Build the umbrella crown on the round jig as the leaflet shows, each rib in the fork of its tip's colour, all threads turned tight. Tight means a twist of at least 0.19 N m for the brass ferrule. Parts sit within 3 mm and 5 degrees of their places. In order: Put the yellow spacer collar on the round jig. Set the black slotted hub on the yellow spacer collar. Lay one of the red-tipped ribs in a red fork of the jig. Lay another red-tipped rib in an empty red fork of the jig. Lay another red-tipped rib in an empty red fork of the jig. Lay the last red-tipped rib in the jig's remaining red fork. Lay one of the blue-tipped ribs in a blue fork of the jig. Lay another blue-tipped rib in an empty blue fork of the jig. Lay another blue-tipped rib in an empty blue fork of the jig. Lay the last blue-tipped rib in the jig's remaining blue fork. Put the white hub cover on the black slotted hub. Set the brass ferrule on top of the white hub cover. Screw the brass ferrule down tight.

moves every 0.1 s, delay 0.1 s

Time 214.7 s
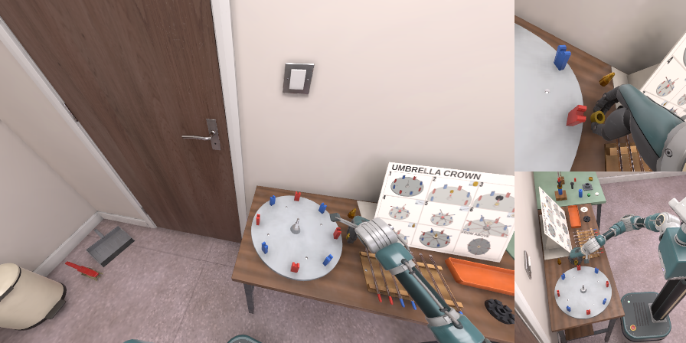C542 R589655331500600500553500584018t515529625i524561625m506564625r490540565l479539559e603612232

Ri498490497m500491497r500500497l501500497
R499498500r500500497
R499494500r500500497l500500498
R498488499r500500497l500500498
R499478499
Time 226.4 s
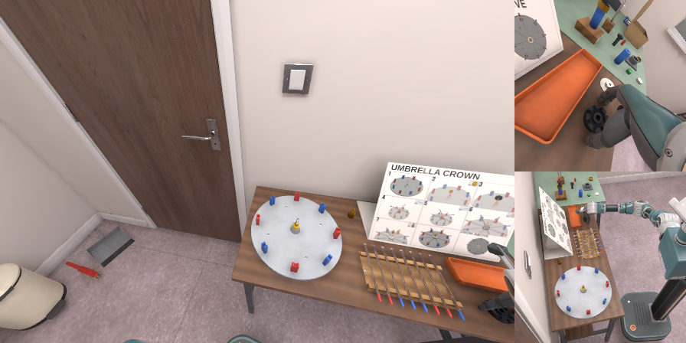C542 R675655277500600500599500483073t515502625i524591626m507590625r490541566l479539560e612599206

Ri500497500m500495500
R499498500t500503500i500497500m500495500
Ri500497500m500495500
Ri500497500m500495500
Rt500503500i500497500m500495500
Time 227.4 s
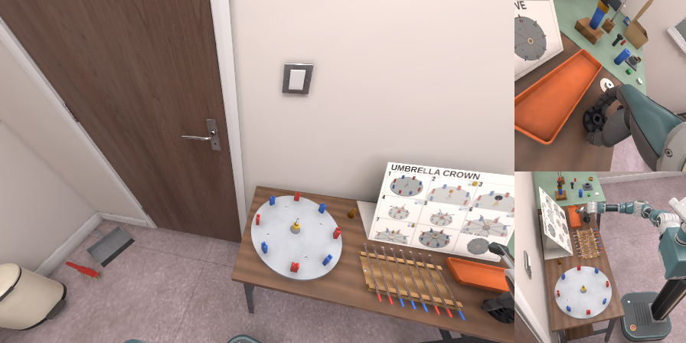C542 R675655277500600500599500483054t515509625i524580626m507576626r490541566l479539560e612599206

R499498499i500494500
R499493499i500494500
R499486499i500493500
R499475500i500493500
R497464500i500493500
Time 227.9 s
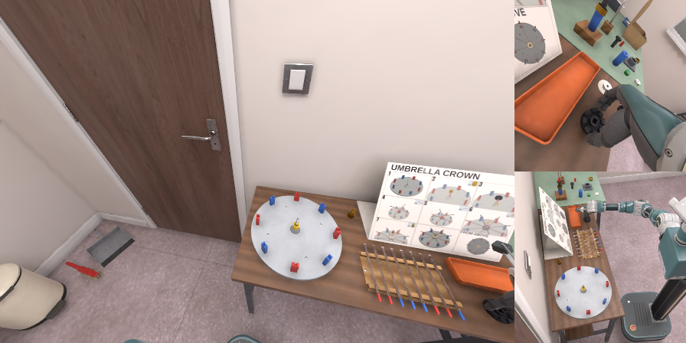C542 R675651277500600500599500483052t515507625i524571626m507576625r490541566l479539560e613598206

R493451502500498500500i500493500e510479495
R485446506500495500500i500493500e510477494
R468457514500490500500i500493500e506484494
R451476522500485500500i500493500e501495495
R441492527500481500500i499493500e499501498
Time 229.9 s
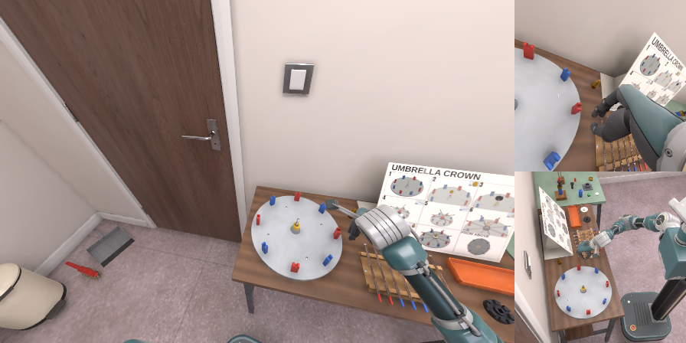C542 R574629323501600500556500583011t515528624i524550626m507558625r490541566l478539560e603611236

R438500528500480501500t500505500m500495500
R439500528500481501500t500505500m500495500
R445500524500483501500t500505500m500496500
R454500520500485500500t499505500
R467501514501489500500t499505500
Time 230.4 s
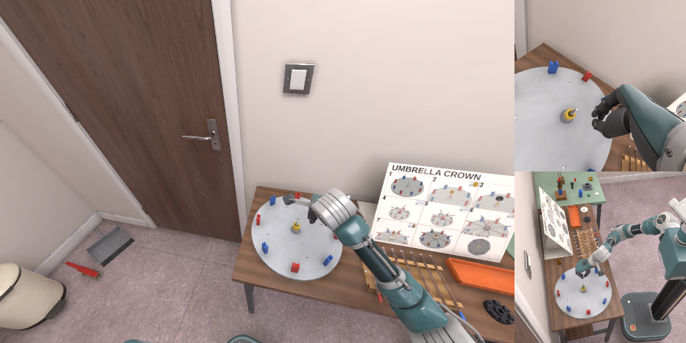C542 R546629336500600499527501596000t516536624i524550626m507551626r490541566l478539560e591614255

R479502509501493500500t500505500e493498510
R490502503t500505500e499498504
Rt501506498i499497499m499497498r500500499l501500499
R499500499t501513495i498494497m499493496r500500497l501500497
Rt501505498i499497499m500497499
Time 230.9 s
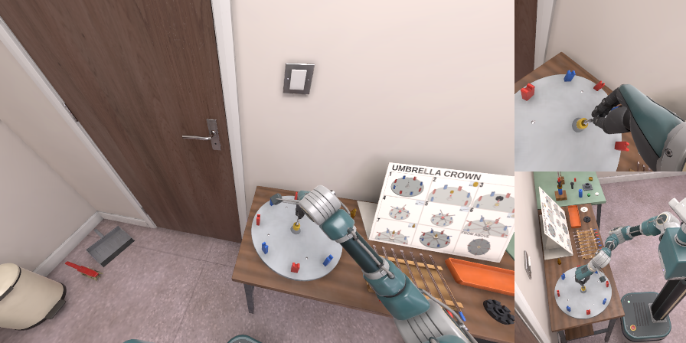C542 R538630339500600500518500598000t515541624i524550626m506550625r490541566l479539559e587614260

Rt500503499i500499499r500500497l501500497
Rr500500497l500500497
Rl500501498
Rr500501498
hold
hold
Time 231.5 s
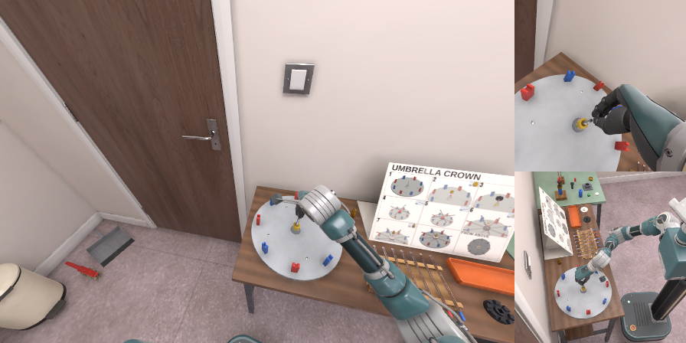C542 R538630339500600500519500598000t515541624i524550625m507550625r490541561l479540555e587614260

hold
R507498496500502500500t500502499m499499499
R516497491500505500500t500493501i501508502m500509501r500500501l500500501
R530497484500510500500t500475502i502525503m501525502r500499503l500499502
R541498479500514500500t500464501i501536501m501534501r500499505l500499504
R551499475500518500500t500469499i499526499m500525499l500499504
R557500472500519500500i498519497m499519498l500500502
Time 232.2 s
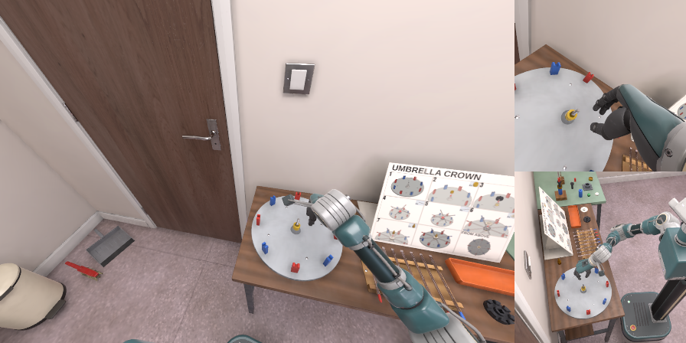C542 R549629334500600500530500595036t515521626i526572628m507572627r490540563l479539557e592614253

R559500471500520500500e526492461
R559500471500520500500e525489461
R559499471500520499500e523487461
R559499471499520499500e520486461
R559499470499520499500e518484462
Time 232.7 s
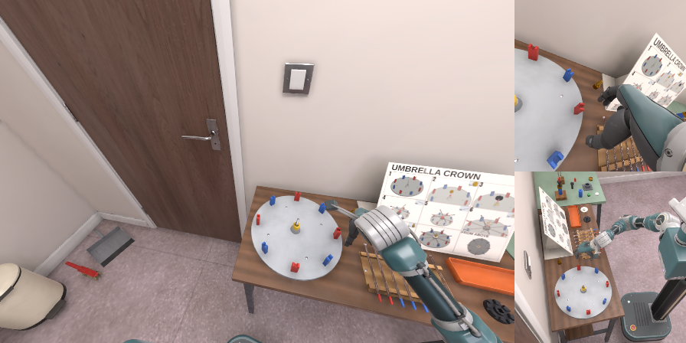C542 R579629320500600501561500579073t515503624i524591625m506591625r490540566l478539559e604610234

R558500471500520500500e517482462
R558500471500520500500
R559499471500520500500
R559499471500520499500
R559499470500520499500
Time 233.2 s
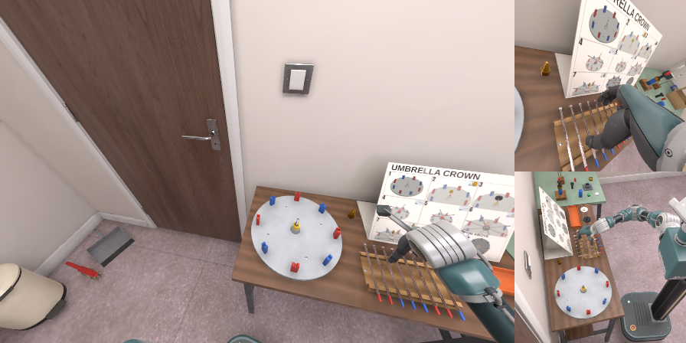C542 R609629306499600500584500554073t515503624i524591625m506591625r490540566l478539559e612602215

R558499470500520499500
R558499471500520500500e507480479
R558499471500520500500e506481483
R559499471500520500500e505484487
R558499470499520499500e504488491
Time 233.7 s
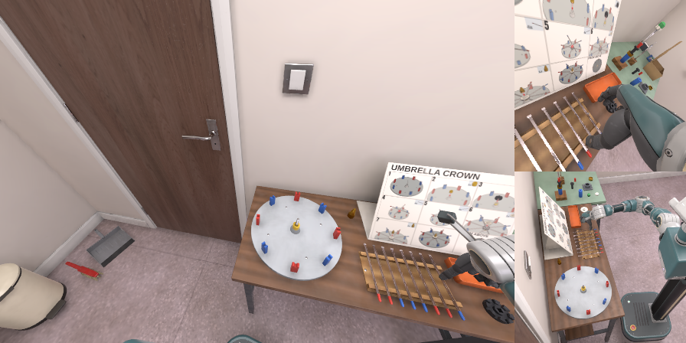C542 R640629292499600500598501521073t515503624i524591625m506591625r490540566l478539559e615592203

R558501470499520499500
R555507472500519499500
R550517475500517500500
R533531483500511500500
R515539492500506499500
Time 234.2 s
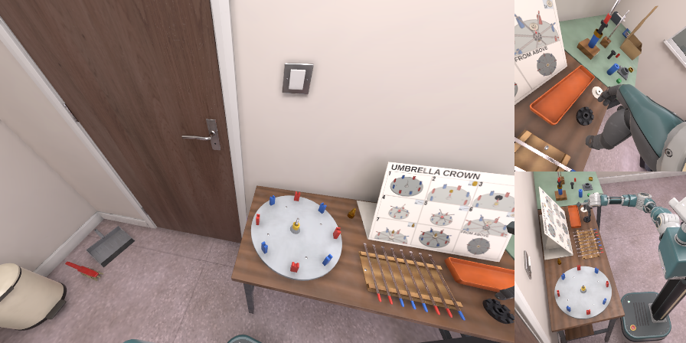C542 R669632278499600500599501488073t515503624i524591625m506591625r490540566l478539559e616589202

R503536497
R499524499
R498511500
R498504500
hold
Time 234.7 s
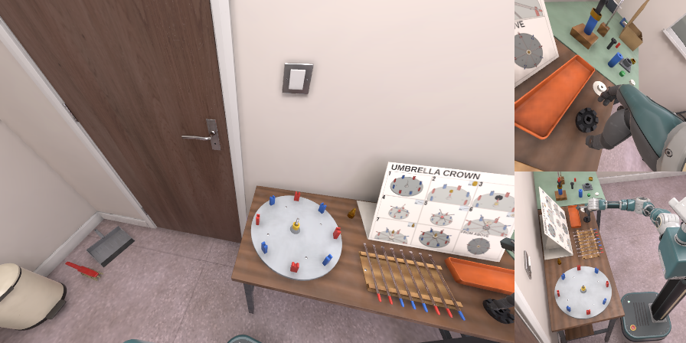C542 R673647276500600500598500483073t515503624i524591625m506591625r490540566l478539559e614595203

hold
hold
R499506502500499500500
R500513503
R500517503
R500516502
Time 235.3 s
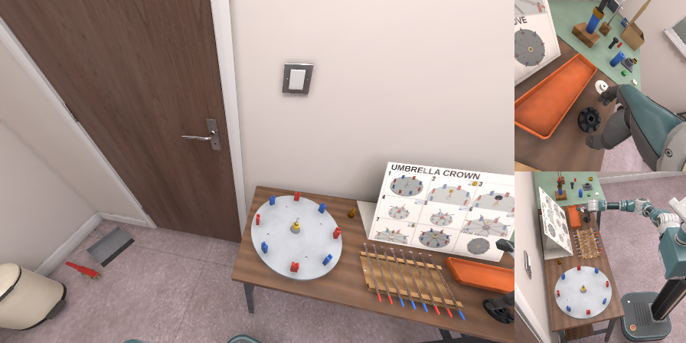C542 R674649277500600500599500483073t515503624i524591625m506591625r490540566l478539559e613597205

R499512500
R499509500
hold
hold
hold
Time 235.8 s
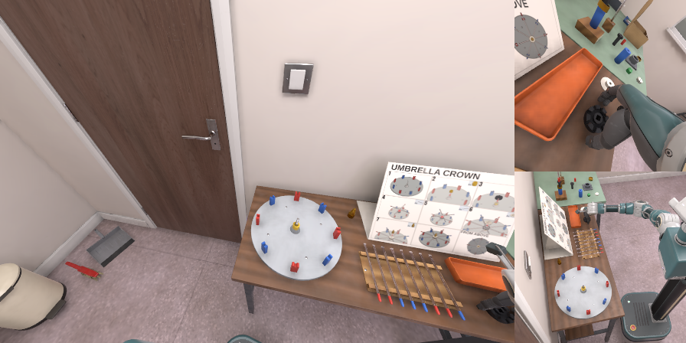C542 R674655277500600500599500483073t515503624i524591625m506591625r490540566l478539559e612599206

R499499499t500505500i500496500m500497500
R499498499t500507500i500493500m500495500
hold
Rt500506500i500494500m500495500
Rt500505500i500494500m500495500
Rt500505500i500494500m500495500
